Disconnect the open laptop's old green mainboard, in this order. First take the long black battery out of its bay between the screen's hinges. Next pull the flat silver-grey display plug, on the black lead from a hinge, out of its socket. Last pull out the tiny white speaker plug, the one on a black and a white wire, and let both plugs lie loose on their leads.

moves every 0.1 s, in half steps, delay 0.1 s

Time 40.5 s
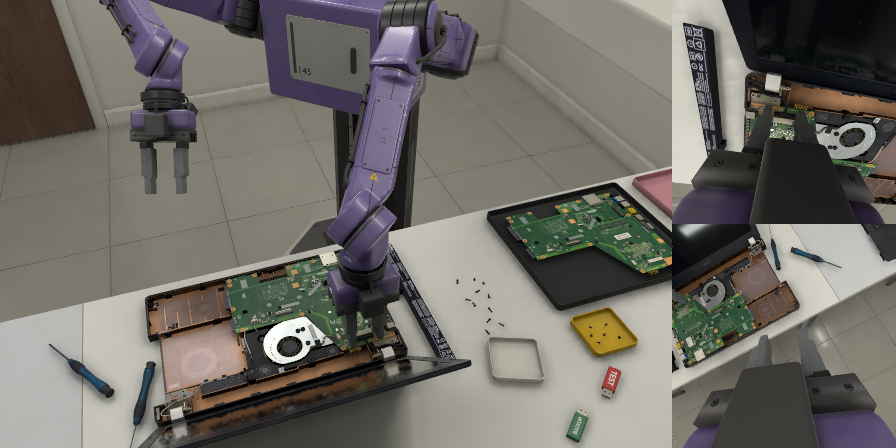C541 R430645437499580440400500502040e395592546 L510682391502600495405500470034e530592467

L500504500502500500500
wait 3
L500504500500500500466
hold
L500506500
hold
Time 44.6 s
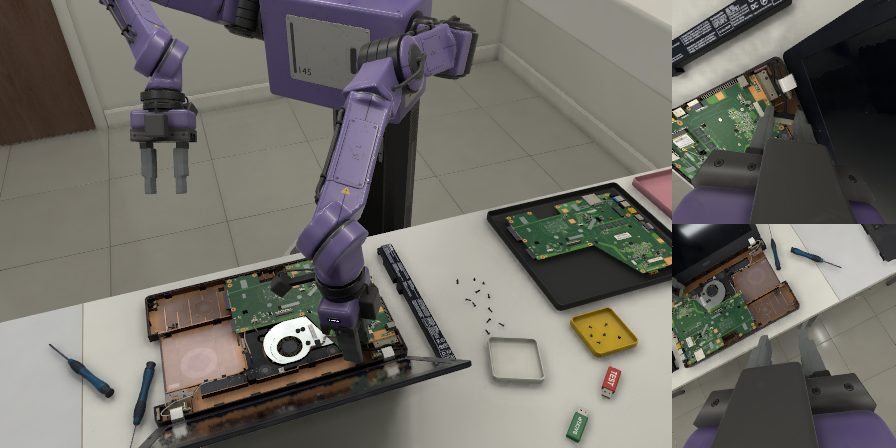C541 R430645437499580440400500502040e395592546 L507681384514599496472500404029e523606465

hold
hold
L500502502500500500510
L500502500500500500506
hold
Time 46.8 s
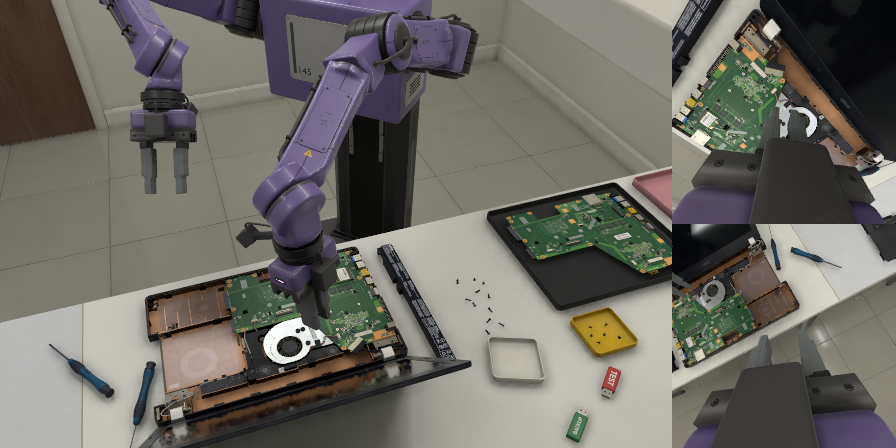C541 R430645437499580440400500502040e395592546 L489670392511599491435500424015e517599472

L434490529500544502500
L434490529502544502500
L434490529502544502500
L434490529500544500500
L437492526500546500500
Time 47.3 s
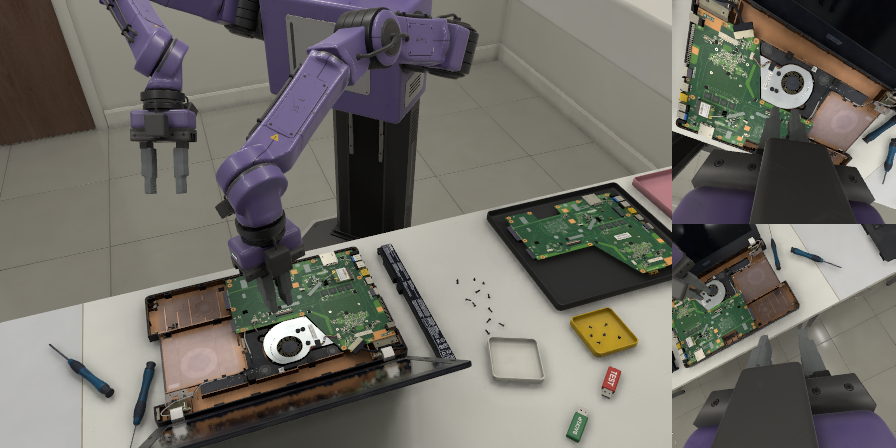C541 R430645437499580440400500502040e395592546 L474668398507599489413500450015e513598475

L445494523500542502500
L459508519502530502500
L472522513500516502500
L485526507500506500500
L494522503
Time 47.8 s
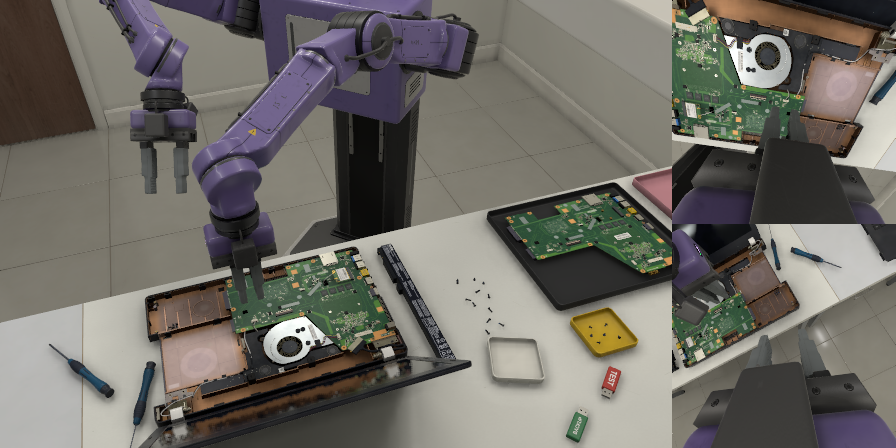C541 R430645437499580440400500502040e395592546 L466670402504599488405500469015e511600476

L498514500
L500508500
hold
hold
hold
L503510495
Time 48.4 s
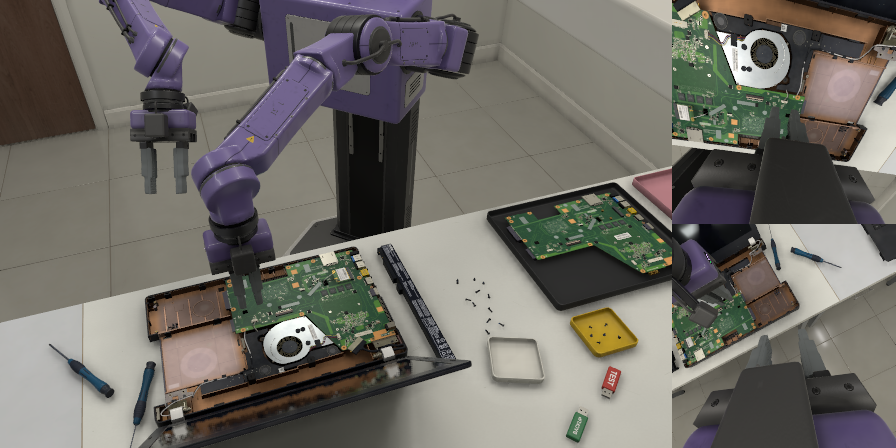C541 R430645437499580440400500502040e395592546 L465672402504599488405500469015e510601476

L505520491
L504534487
L504540487
L503540491
L501532496
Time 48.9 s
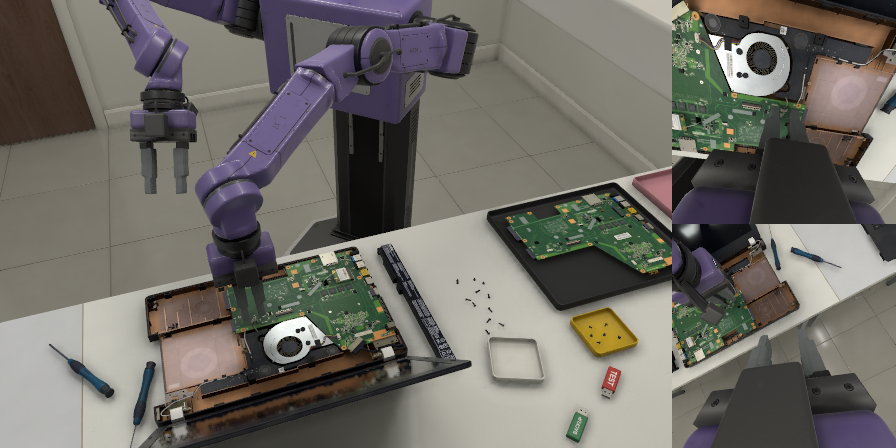C541 R430646437499580440400500502040e395592546 L466679399504599488405500469015e510606474

L500522500
L500512500
L500506500
hold
hold
L500504500500500500485
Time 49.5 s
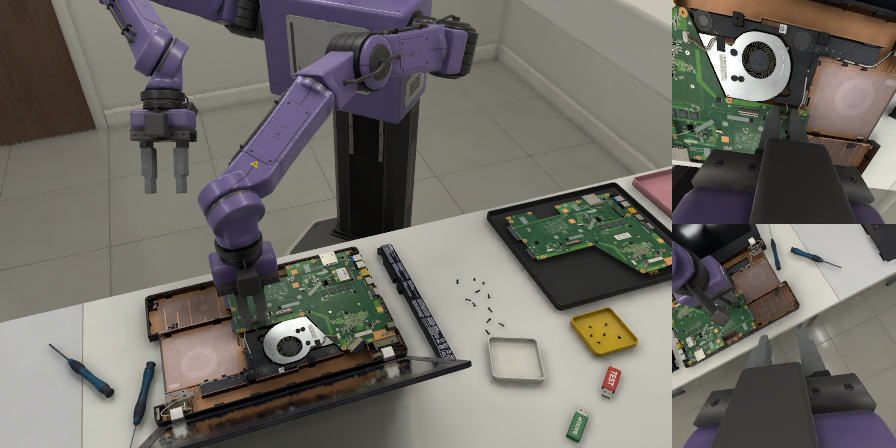C541 R430645438499580440400500502040e395592546 L466681399504599488405500469015e510607473

L500506500
hold
hold
L500506500498500498500
L500504500491500497500e497484509
L500504500487500496500
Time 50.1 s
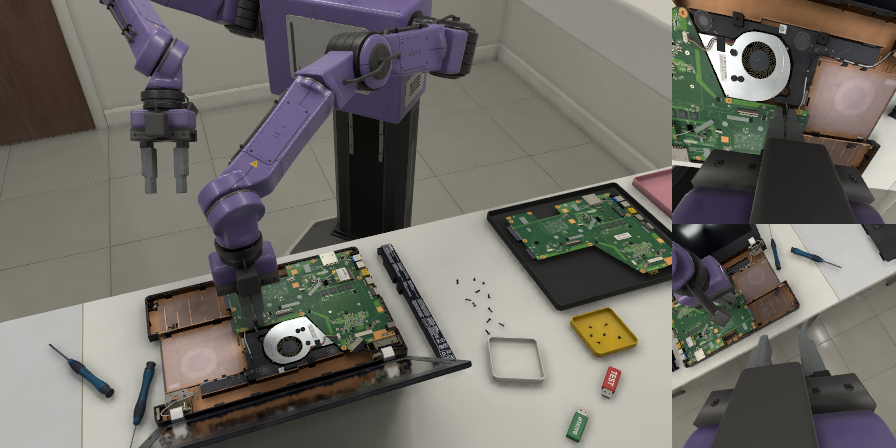C541 R430645438499580440400500502040e395592546 L466681399504599486405500469007e510606474

L500504500483500495500
L500506502487500496500e492480515
hold
hold
hold
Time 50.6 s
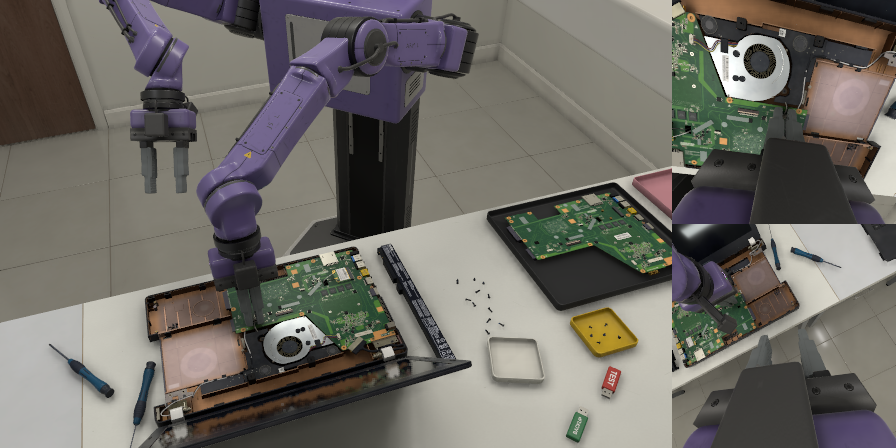C541 R430645438499580440400500502040e395592546 L466681399507597477405499469007e509602477

hold
L500500500
L500494502502502498500
L504492501504514499500e517488491
L506492501506526501500e526482486
L508496501509536503500
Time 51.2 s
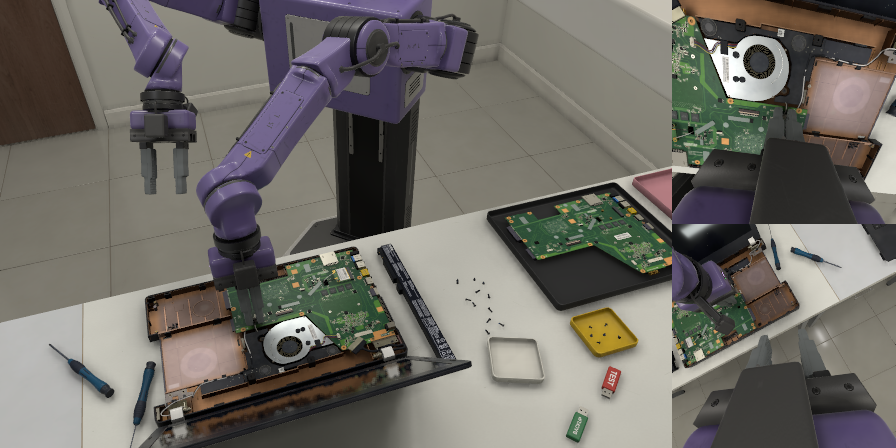C541 R430646437499580440400500502040e395592546 L467680399505598479403500476007e511601476

L508500501509540503500
L508502501510540500500
L508500499510540500500
L508500499510540500500
L510500498510540500500
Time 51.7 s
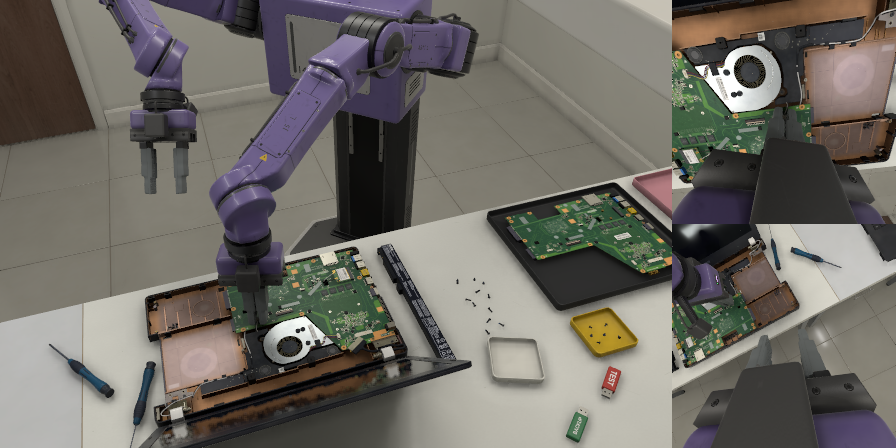C541 R430645437499580440400500502040e395592546 L468680399499599486400500506007e516600472

L510502498510540498500
L508504499508538499500
L506506499506526499500
L502508500
hold
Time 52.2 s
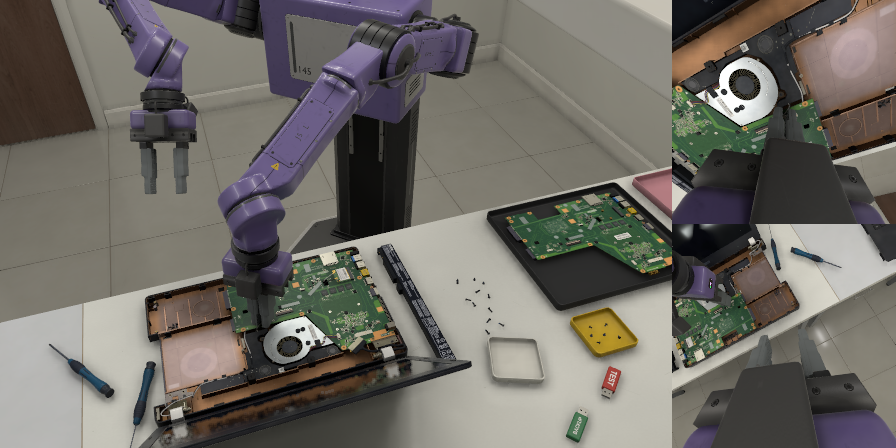C541 R430645437499580440400500502040e395592546 L470681399497600492405499530007e519602468

L500504500
hold
hold
L500502500500500500510
L500502500500502500508
hold
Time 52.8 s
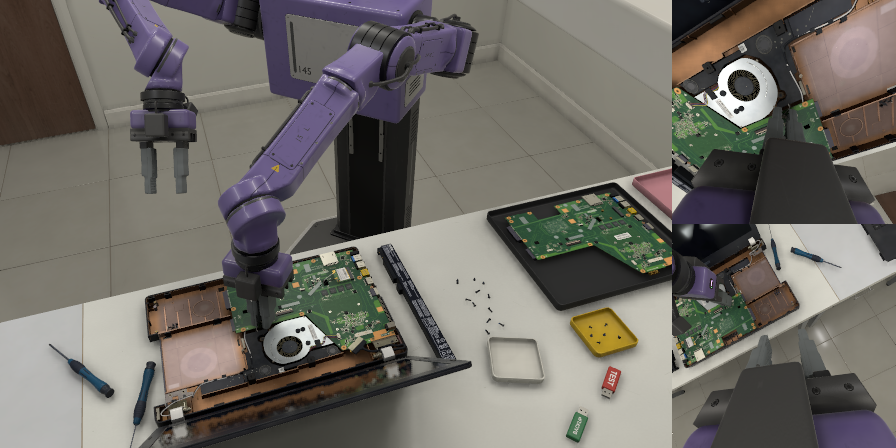C541 R430645437499580440400500502040e395592546 L470682399497600492405499530015e519602468

L500502500500500500500
hold
hold
L500492500
L500478500500500500515
L501456504500498500500
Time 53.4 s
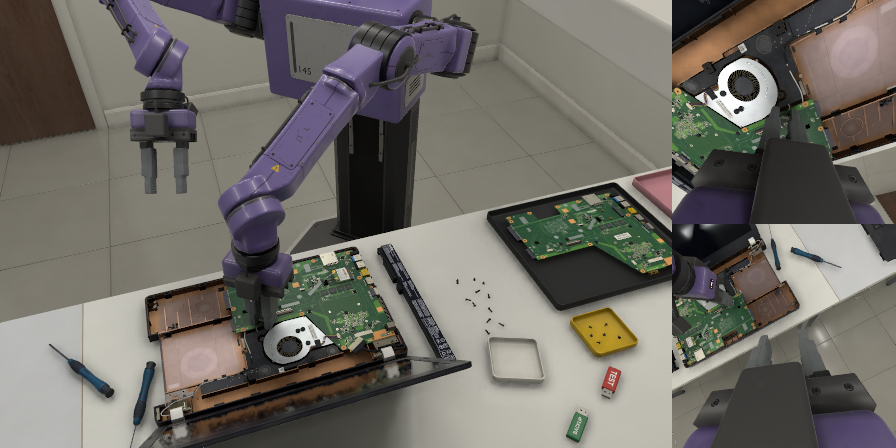C541 R430646437499580440400500502040e395592546 L470681399497600492405500530017e519602469

L502438512498492500500
L502426524494480501500
L502422536492468499500
L501418544490458500500
L502416548490454500500
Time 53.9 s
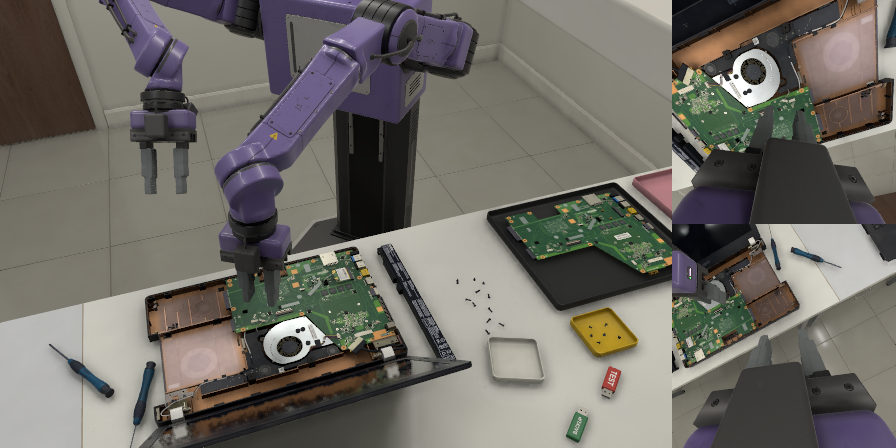C541 R430645437499580440400500502040e395592546 L470667403498599488402500517030e520588476

L502418548490456502500
L503424544492460501500
L504442536494468501500
L502460524496478499500e505478528
L502480514
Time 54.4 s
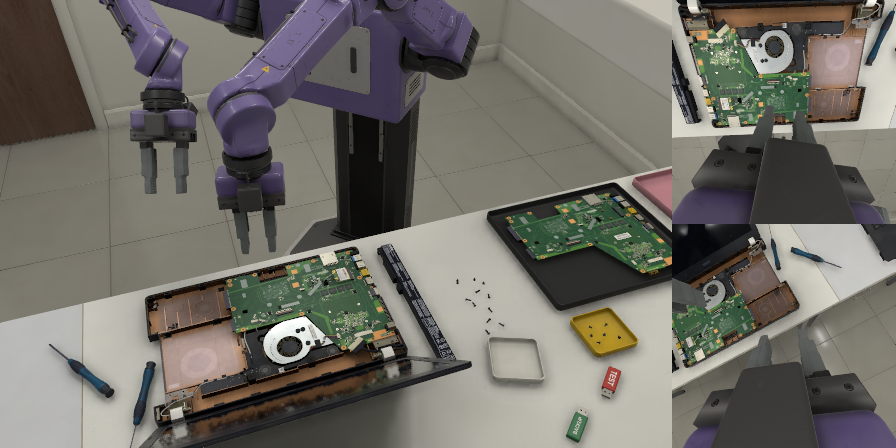C541 R430645437499580440400500502040e395592546 L470651413502598481401499487030e519577489

L501492506500496500500
hold
L500500500
hold
hold
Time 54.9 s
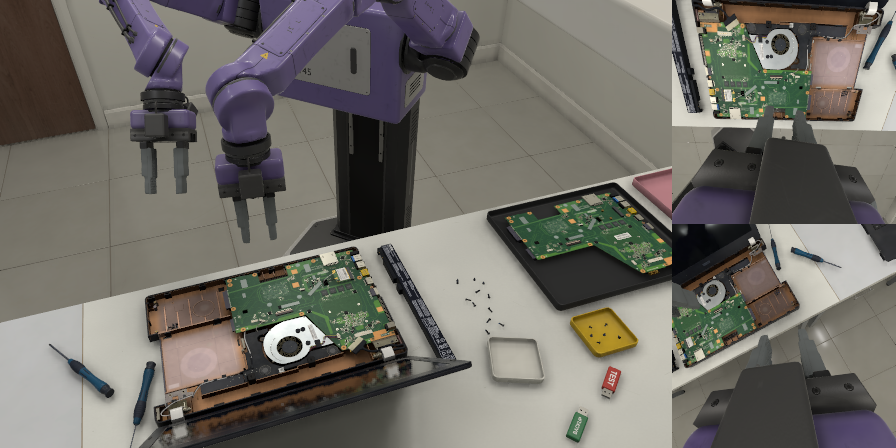C541 R430645437499580440400500502040e395592546 L471649414503598480401500484030e520576489

hold
hold
hold
hold
hold
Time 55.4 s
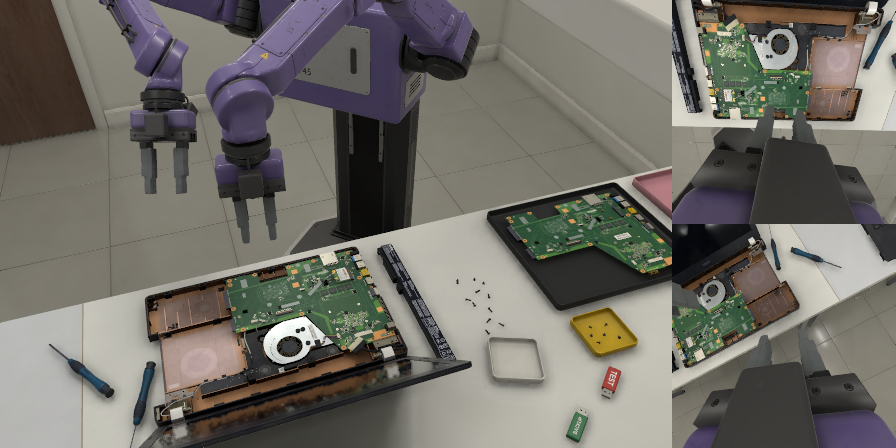C541 R430645437499580440400500502040e395592546 L471649414503598480401500484030e520576489

hold
hold
hold
hold
hold
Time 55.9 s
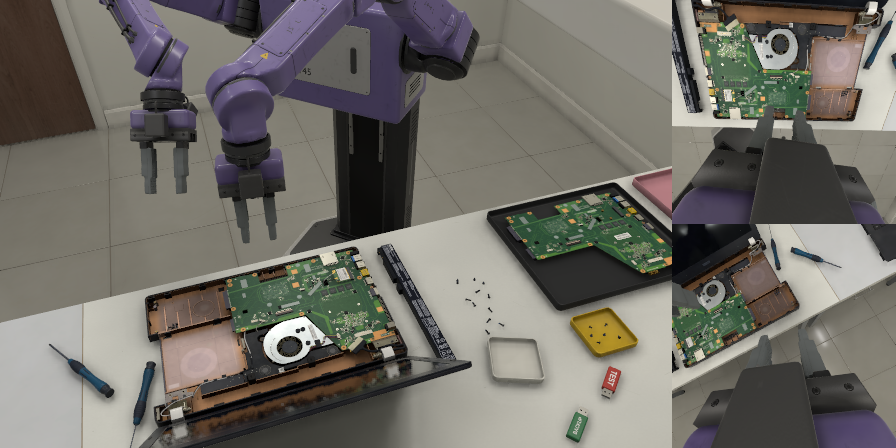C541 R430645437499580440400500502040e395592546 L471649414503598480401500484030e520576489

done
